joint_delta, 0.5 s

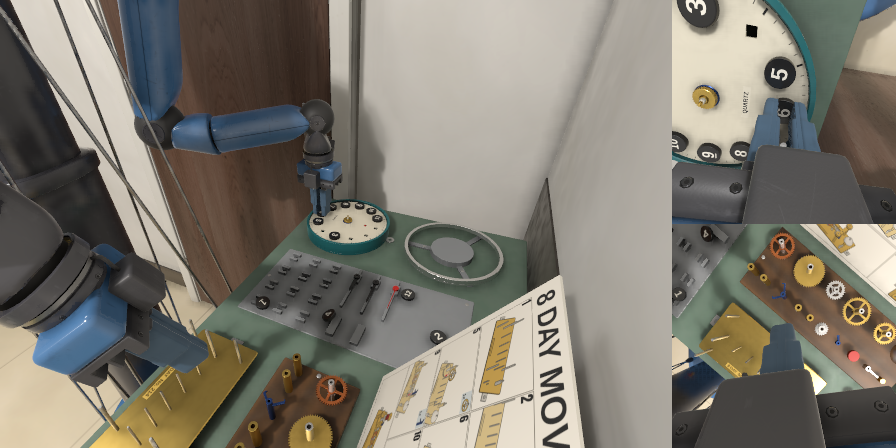R joints 21 -20 140 25 -105 -53, 343 -221 189, 34 31 -89, 67 -74 0, 0. L joints 22 -19 117 0 -97 -121, 296 301 43, 1 1 -100, -99 17 -1, 13. Torso joints 793. Base. Camera 544 -372 477, -25 79 -56, 96 29 -2

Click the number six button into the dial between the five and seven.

R503500503502496499500 L496498537503460499521 T498 B500500500
